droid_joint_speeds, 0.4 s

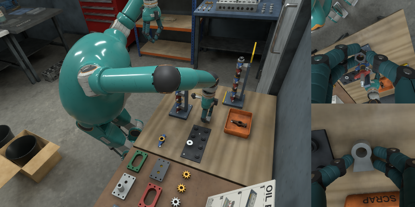R joints 124 50 -116 89 -70 58 168, 547 -139 26, 0 0 -100, 39 92 0, 30, tips 0 -24 145, 12 23 147, -12 23 146. L joints 155 60 -79 114 -41 94 131, 295 57 371, -2 0 -100, 76 65 -1, 7, tips 0 11 145, 12 -12 146, -12 -13 147. Torso joints 406. Base. Camera 431 -844 780, -14 72 -68, 99 9 -10

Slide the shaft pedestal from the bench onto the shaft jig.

[-0.02, -0.01, -0.01, -0.01, -0.01, -0.02, 0.00, 0.93, 0.000, 0.020, -0.008, 0.000, -0.015, -0.006, 0.000, -0.011, -0.006, 0.00, 0.00, 0.00, 0.00, 0.00, 0.00, 0.00, 1.00, 0.000, 0.000, 0.000, 0.000, 0.000, 0.000, 0.000, 0.000, 0.000, 0.000, 0.000, 0.000, 0.000]
